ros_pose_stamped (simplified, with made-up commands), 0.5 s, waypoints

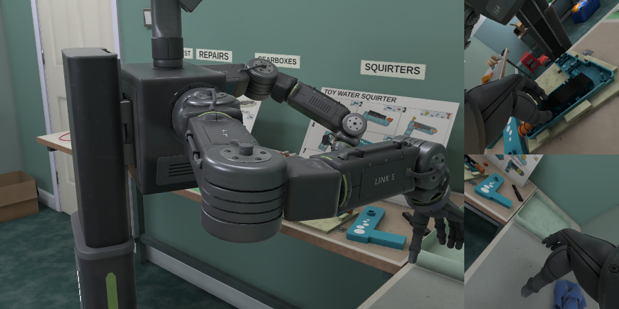R 378 -428 938, 0 0 -100, 97 26 0, 81, tips 13 -10 103, 18 89 104, 3 90 105, -11 90 102, -24 88 86. L 480 44 844, -4 -2 -100, 91 42 -4, 20, tips 12 -23 105, 20 -56 105, 5 -56 105, -9 -34 52, -18 -33 48. Base. Camera -201 -975 1323, 36 89 -29, 93 -38 -1
right_pose: {position: {x: 0.3784, y: -0.4279, z: 0.9377}, orientation: {x: -0.608, y: -0.794, z: 0.001, w: 0.001}}
right_gripper: {position: 0.0806}
right_thumb: {thumb_x: 0.0125, thumb_y: -0.0104, thumb_z: 0.1033}
right_index: {index_x: 0.0177, index_y: 0.0890, index_z: 0.1043}
right_middle: {middle_x: 0.0033, middle_y: 0.0896, middle_z: 0.1053}
right_ring: {ring_x: -0.0105, ring_y: 0.0899, ring_z: 0.1022}
right_little: {little_x: -0.0236, little_y: 0.0879, little_z: 0.0857}
left_pose: {position: {x: 0.4801, y: 0.0439, z: 0.8439}, orientation: {x: -0.537, y: -0.843, z: 0.019, w: 0.012}}
left_gripper: {position: 0.0203}
left_thumb: {thumb_x: 0.0123, thumb_y: -0.0229, thumb_z: 0.1047}
left_index: {index_x: 0.0201, index_y: -0.0559, index_z: 0.1052}
left_middle: {middle_x: 0.0049, middle_y: -0.0557, middle_z: 0.1053}
left_ring: {ring_x: -0.0087, ring_y: -0.0340, ring_z: 0.0523}
left_little: {little_x: -0.0179, little_y: -0.0332, little_z: 0.0482}
base: {forward: 0.0000, left: 0.0000, turn_left: 0.000}

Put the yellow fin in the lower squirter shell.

right_pose: {position: {x: 0.3782, y: -0.4278, z: 0.9379}, orientation: {x: -0.608, y: -0.794, z: 0.002, w: 0.001}}
left_pose: {position: {x: 0.4802, y: 0.0437, z: 0.8813}, orientation: {x: -0.537, y: -0.844, z: 0.001, w: 0.001}}
left_gripper: {position: 0.0204}
left_thumb: {thumb_x: 0.0125, thumb_y: -0.0234, thumb_z: 0.1047}
left_index: {index_x: 0.0201, index_y: -0.0560, index_z: 0.1052}
left_middle: {middle_x: 0.0049, middle_y: -0.0554, middle_z: 0.1052}
left_ring: {ring_x: -0.0087, ring_y: -0.0340, ring_z: 0.0550}
left_little: {little_x: -0.0179, little_y: -0.0329, little_z: 0.0497}
base: {forward: -0.0002, left: 0.0001, turn_left: 0.000}
